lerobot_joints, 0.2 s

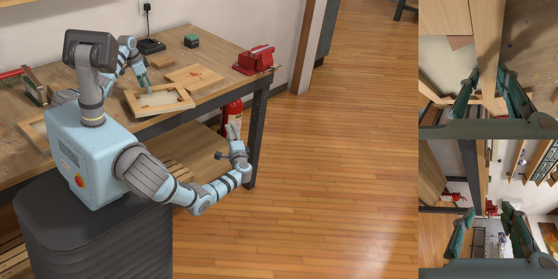R joints 36 -5 54 86 -53 -2, 604 16 20, 56 83 0, -3 2 100, 54. L joints 63 37 50 33 -103 -41, 533 466 55, 31 -12 -94, 35 94 -1, 35. Torso joints 278. Camera -447 -918 1005, 57 57 -59, 73 -68 5
{"right_j1.pos": 36.3, "right_j2.pos": -4.7, "right_j3.pos": 53.8, "right_j4.pos": 86.4, "right_j5.pos": -53.0, "right_j6.pos": -2.1, "right_grip.pos": 45, "left_j1.pos": 63.4, "left_j2.pos": 37.2, "left_j3.pos": 50.1, "left_j4.pos": 32.5, "left_j5.pos": -103.1, "left_j6.pos": -40.9, "left_grip.pos": 29, "t1.pos": 278.0}

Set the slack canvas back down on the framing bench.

{"right_j1.pos": 36.2, "right_j2.pos": -4.7, "right_j3.pos": 54.0, "right_j4.pos": 86.3, "right_j5.pos": -53.0, "right_j6.pos": -2.0, "right_grip.pos": 45, "left_j1.pos": 63.1, "left_j2.pos": 42.5, "left_j3.pos": 46.3, "left_j4.pos": 34.5, "left_j5.pos": -100.5, "left_j6.pos": -43.0, "left_grip.pos": 0, "t1.pos": 278.0}
